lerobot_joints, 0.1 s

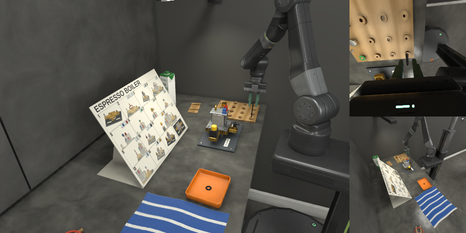R joints 33 33 104 9 49 42, 349 -236 97, -2 16 -99, -99 -14 0, 24. Torso joints 480. Base. Camera 86 998 664, 47 -75 -46, -86 -51 -4
{"j1.pos": 33.5, "j2.pos": 33.3, "j3.pos": 103.9, "j4.pos": 9.2, "j5.pos": 49.3, "j6.pos": 42.2, "grip.pos": 22, "t1.pos": 479.9, "forward.pos": 0.0, "left.pos": 0.0, "turn_left.pos": 0.0}

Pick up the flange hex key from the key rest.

{"j1.pos": 33.5, "j2.pos": 33.3, "j3.pos": 103.8, "j4.pos": 9.2, "j5.pos": 49.4, "j6.pos": 42.2, "grip.pos": 0, "t1.pos": 479.9, "forward.pos": -0.2, "left.pos": -0.1, "turn_left.pos": 0.0}
